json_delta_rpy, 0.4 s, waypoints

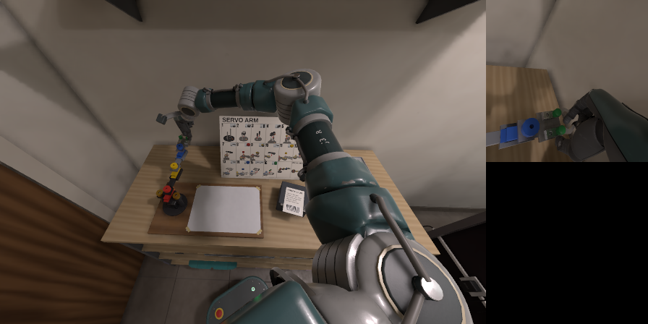R 712 -89 219, 0 0 -100, 97 23 0, 12, tips 15 28 124, 15 65 126, 7 44 68, -10 41 62, -21 39 56. Base. Head -29 50. Camera 122 -41 685, 56 -31 -77, -49 -87 0

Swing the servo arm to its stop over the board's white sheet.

{"arm": {"position": {"x": -0.2, "y": 0.6, "z": 19.4}, "grip": 0.13, "thumb": {"thumb_x": 0.1, "thumb_y": -0.3, "thumb_z": 0.0}, "index": {"index_x": 0.1, "index_y": 0.6, "index_z": 0.0}, "middle": {"middle_x": -0.1, "middle_y": -0.1, "middle_z": 2.6}, "ring": {"ring_x": 0.0, "ring_y": 0.0, "ring_z": 2.0}, "little": {"little_x": -0.2, "little_y": 0.0, "little_z": 3.0}}, "head": {"pan": 0.1, "tilt": 0.0}}
